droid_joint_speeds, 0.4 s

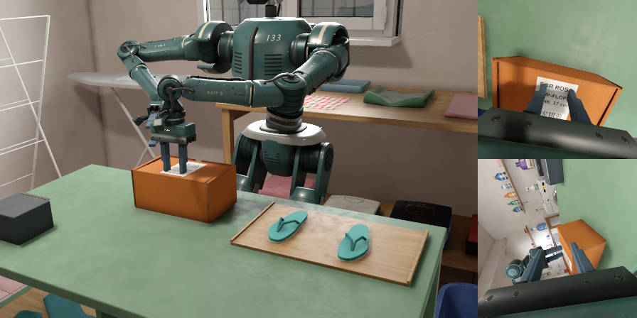R joints 80 75 -123 136 -46 -42 26, 427 -190 152, 87 45 -21, -20 -8 -98, 50. L joints 77 4 -74 60 69 -96 58, 557 7 122, 4 2 -100, 9 -100 -1, 40. Torso joints 431. Base. Camera 1489 821 565, -79 -52 -33, -54 84 -3

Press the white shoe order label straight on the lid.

[0.00, 0.01, 0.00, 0.01, 0.00, -0.01, -0.01, 0.54, 0.08, 0.06, 0.07, 0.12, 0.06, -0.15, 0.05, 0.45, 0.000, 0.000, 0.000, 0.000]
